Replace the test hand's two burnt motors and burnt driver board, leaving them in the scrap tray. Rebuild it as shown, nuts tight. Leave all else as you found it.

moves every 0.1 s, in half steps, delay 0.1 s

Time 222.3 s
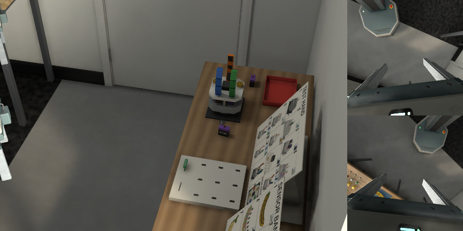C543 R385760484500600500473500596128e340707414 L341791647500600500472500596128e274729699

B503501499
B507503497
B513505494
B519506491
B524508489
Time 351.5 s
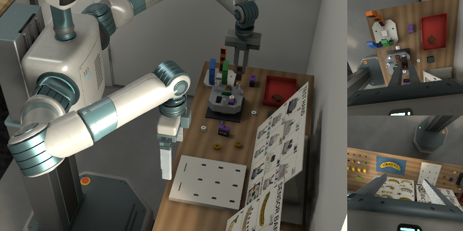C543 R497761483500600500523500597128e422709445 L569820652499600499597501476019e516752719

L613524574e519514477
L611534573e522514471
L608546570e524520465
L604558569501500496500e531528458
L595572562
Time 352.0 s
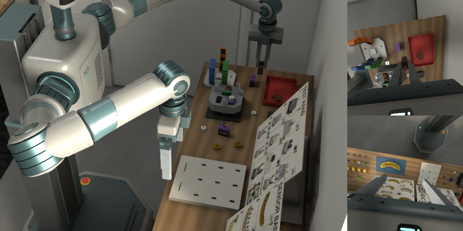C543 R497761483500600500523500597128e422709445 L592828667499600499597501476019e520755713

L583582554
L557584538
L535572524
L515548510
hold
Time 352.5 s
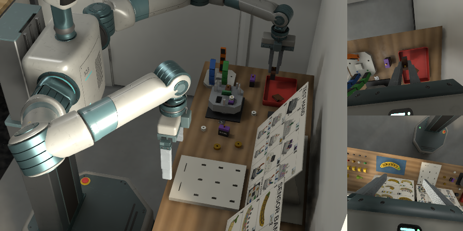C543 R497761483500600500523500597128e422708445 L604844675500600500597500476019e525764706

hold
hold
hold
L500508500
L500518500
L499534502
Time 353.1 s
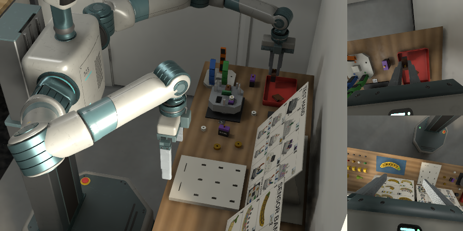C543 R497761483500600500523500597128e422708445 L604845675500600500597500476019e525765706

L497544500
L497538500
L498526499
L498512499
hold
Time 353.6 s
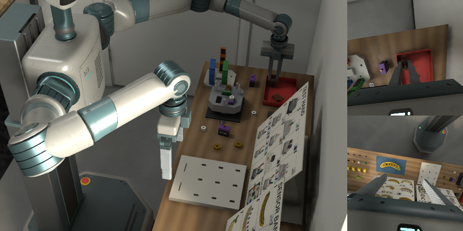C543 R497761483500600500523500597128e422708445 L604853675500600500597500476019e525769705

hold
L497500500500500500519
hold
hold
hold
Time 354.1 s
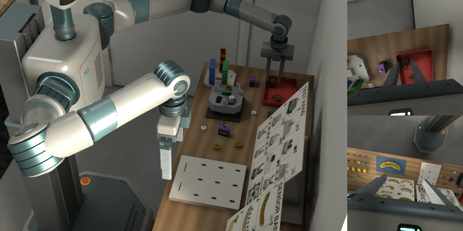C543 R497761483500600500523500597128e422708445 L604853675500600500597500476038e525769704

L497494500
L497478500
L497460500e505478497
L496450502
L487452502
L464462506
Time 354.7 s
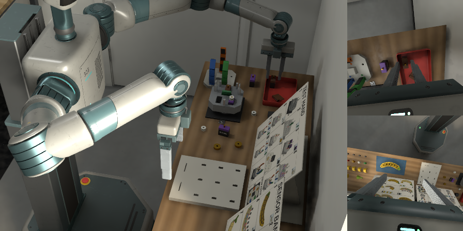C543 R497761483500600500523500597128e422709445 L604848675500600500597500476038e525765706

L437476512
L416490518500502500500
L406502518
L419510515e455500559
L437514510e469498539
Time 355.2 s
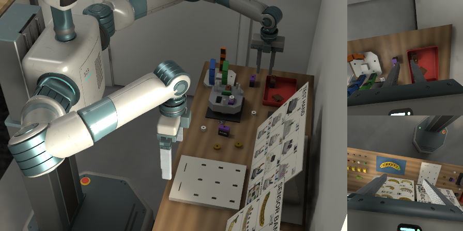C543 R497760483500600500523500597128e422709445 L590844678501600500597499475038e515763720

L461512506
hold
hold
hold
hold
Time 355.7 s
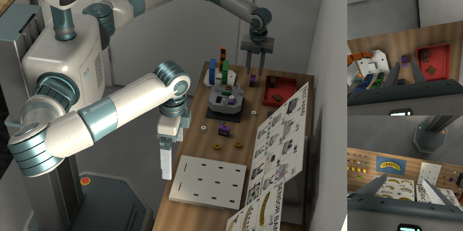C543 R497761483500600500523500597128e422709445 L584847679500600500597500475038e512763723

L492502501500502500500
L487508500
L487518500
L492526501
L494528500
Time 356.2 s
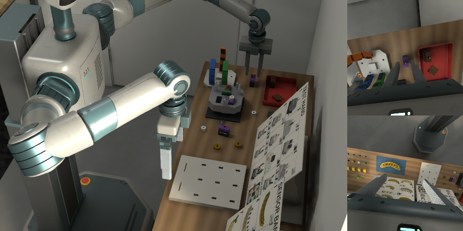C543 R497760483500600500523500597128e422709445 L582849679500600500597500474038e512764724

L497526500
L498520499
L498516499
hold
hold
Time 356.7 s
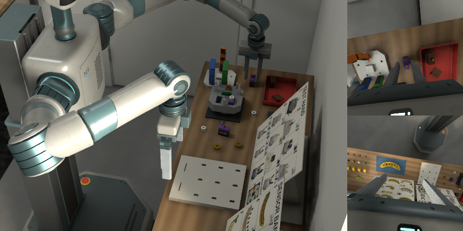C543 R497761483500600500523500597128e422709445 L582854679500600500597500474038e512766724

hold
hold
L503498500
L506498500
hold
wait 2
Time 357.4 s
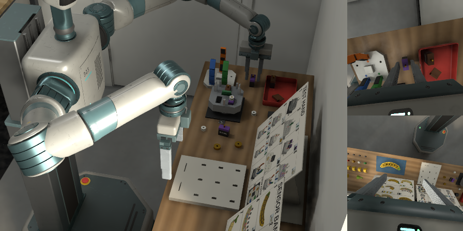C543 R497761483500600500523500597128e422709445 L583854679500600500597500474038e513766723

hold
L498498499500500500462
hold
hold
hold
L496482499
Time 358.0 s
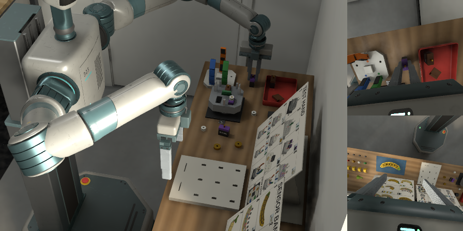C543 R497761483500600500523500597128e422709445 L583854678500600500597500474019e513766723

L494456495
L483426483
L464404465
Re506500500 L446398446e492456509
L432400432
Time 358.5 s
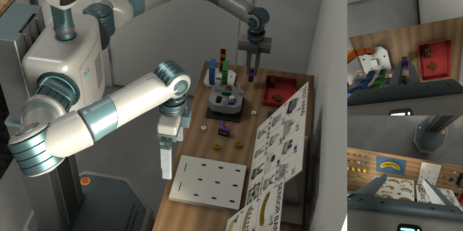C543 R497760483500600500523500597128e422709445 L579840673501600500597499474019e511761725

L422412421
L415424415
L412438409499498502500
L407452406e517472477
L405468401e523476470
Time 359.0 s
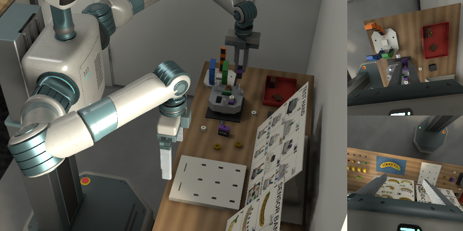C543 R497761483500600500523500597128e422709445 L562825656501600500597499475019e511754725

L402488402500498503500
L412512409
L424538425
L446556446
L466564466
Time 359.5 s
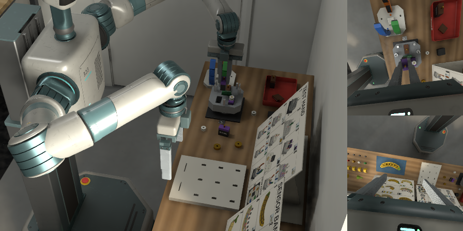C543 R497761483500600500523500597128e422709445 L546828638500600501597500476019e517754718

L480554483
hold
L494512498
hold
hold
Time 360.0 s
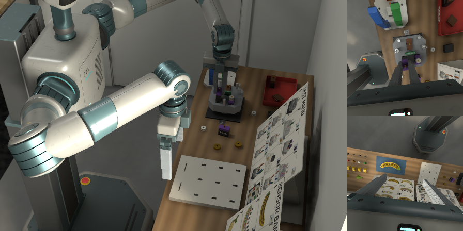C543 R497761483500600500523500597128e422709445 L543835636500600500597500476019e518757716

hold
L499502502
L500506503
L500510503
L499514502
L499520502
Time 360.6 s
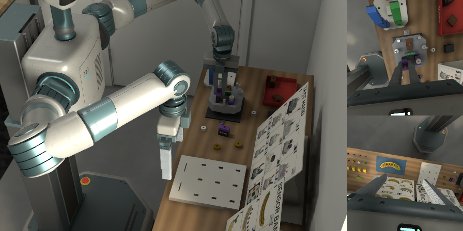C543 R497761483500600500523500597128e422709445 L544837636500600500597500476019e518758716

L497526500
L499532502
L499532502
L499526502
L499518502
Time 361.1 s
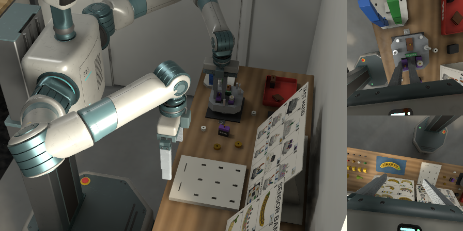C543 R497761483500600500523500597128e422709445 L543843636500600500597500476019e518762716

hold
hold
hold
hold
L499502502500500500510
L499502502500500500509
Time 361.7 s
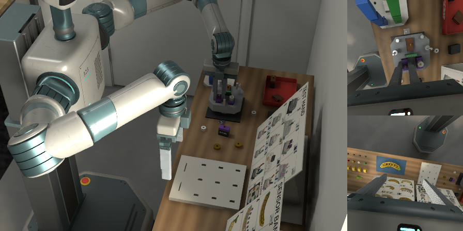C543 R497761483500600500523500597128e422709445 L544844636500600500597500476028e518762716

hold
hold
Re504500501 L499490502e501490498
L499468502e500480500
L504452501e500472500
L513446503
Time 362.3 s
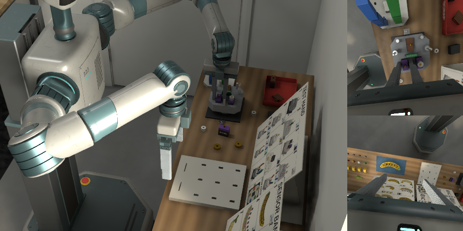C543 R497761483500600500523500597128e422709445 L544842636500600500597500476028e518759716

L525456514
L539470531
L543484552
L537496571
L526510572
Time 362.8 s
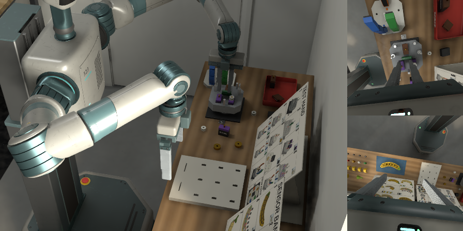C543 R497761483500600500523500597128e422709445 L550835641500600500597500475028e515757720

L516528553
L510542529
L504550511
L500540503
L499524502
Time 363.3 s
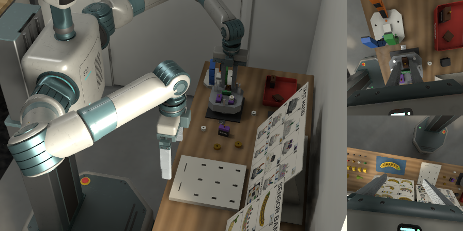C543 R497761483500600500523500597128e422709445 L554842650499600500597501476028e513761723

hold
hold
hold
hold
L497498500500500500472
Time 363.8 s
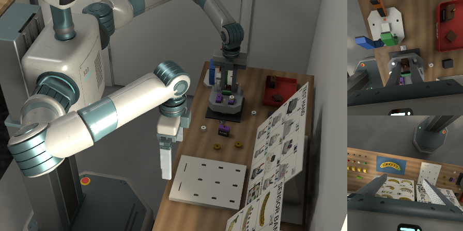C543 R497761483500600500523500597128e422709445 L554844650500600500597500476028e513762723

hold
L497498500
hold
L497494500
L497476500
L500454500e499476502
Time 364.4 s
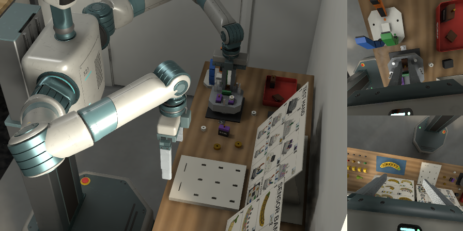C543 R497761483500600500523500597128e422709445 L553843650500600500597500476019e512762723

L502430501498496499500e498466499
Re503498503 L508418506500490500500
L524418518500476500500
L544426529500458500500
L572448542500432500500
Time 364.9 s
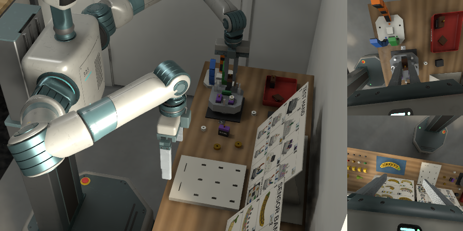C543 R497760483500600500523500597128e422708445 L557828652500600500599500487019e511754724

L598466549500412500500
L616484549501400498500
L627500545501396498500
L630514539501402498500
L632526533501416498500
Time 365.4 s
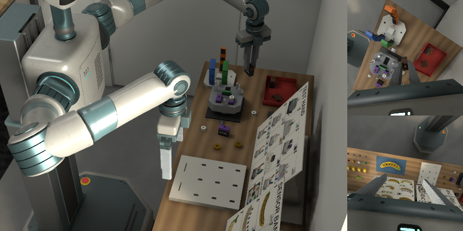C543 R497761483500600500523500597128e422708445 L581825662499600499585501553019e516754718

L629538528503444497500
L626546528e555524410
L619558527e554530402
L607566525
L580568520
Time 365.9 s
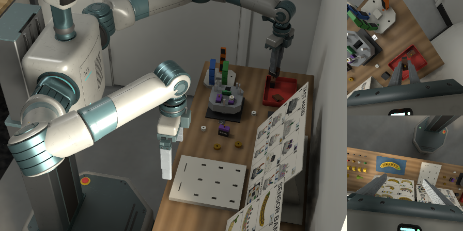C543 R497761483500600500523500597128e422709445 L606836668498600499569502572019e528759700

L552562516
L526542509
L509522505
hold
hold
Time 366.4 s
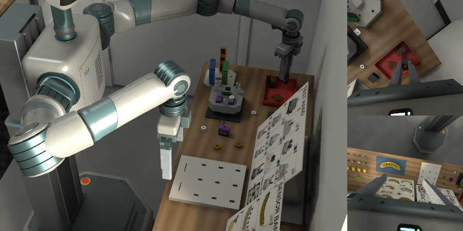C543 R497760483500600500523500597128e422709445 L614844670500600500569500572019e531765692

hold
hold
L497508500
L497518500
L497536500
L497546500
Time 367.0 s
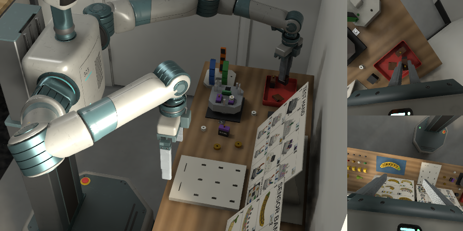C543 R497761483500600500523500597128e422709445 L613847670500600500570500572019e532767691

L497542500
L497528500
L497514500
hold
hold
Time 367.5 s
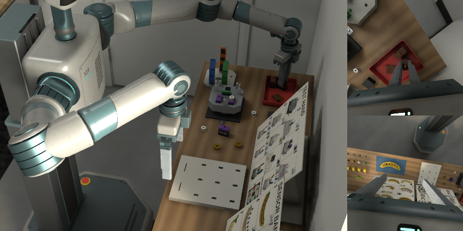C543 R497761483500600500523500597128e422709445 L613853670500600500570500572019e532770691

hold
hold
L497500500500500500519
hold
L497498500
hold
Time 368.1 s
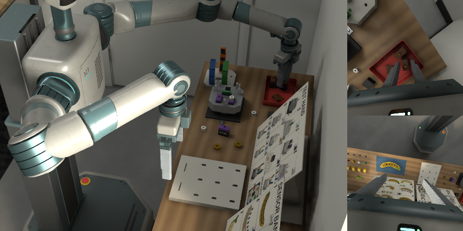C543 R497761483500600500523500597128e422709445 L613854670500600500570500572038e532770690

L497486500
L497466500
L493452496
L485448490500498500500
L468454473500494500500e491468523
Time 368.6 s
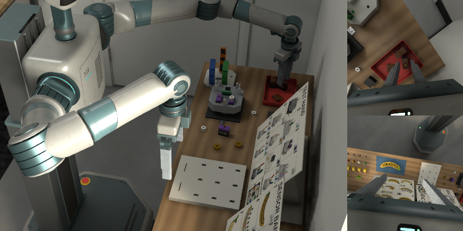C543 R497761483500600500523500597128e422709445 L613848669500600500570500572038e531767693

L446462449500492500500e487468534
L424468428499488502500e482468540
L409478418499488502500
L405480411499486502500
L402486409499486502500
